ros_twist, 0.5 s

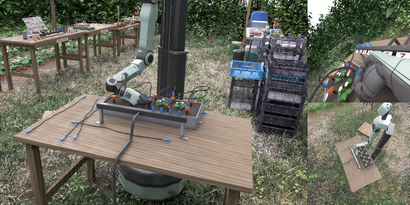R 198 296 892, -92 12 -37, 16 99 -7, 0, tips 26 44 127, 25 67 131, 8 54 76, -13 52 68. Base. Camera 903 1667 1507, -43 -82 -38, -89 46 3

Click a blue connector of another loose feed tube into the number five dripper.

twist: {linear: {x: 0.001, y: 0.007, z: 0.024}, angular: {x: 0.00, y: 0.00, z: 0.00}}
gripper: {position: 0.000}
thumb: {thumb_x: 0.000, thumb_y: 0.000, thumb_z: 0.000}
index: {index_x: 0.000, index_y: 0.000, index_z: 0.000}
middle: {middle_x: 0.000, middle_y: 0.000, middle_z: 0.000}
ring: {ring_x: 0.000, ring_y: 0.000, ring_z: 0.000}
cmd_vel: {linear: {x: 0.000, y: 0.000}, angular: {z: 0.000}}
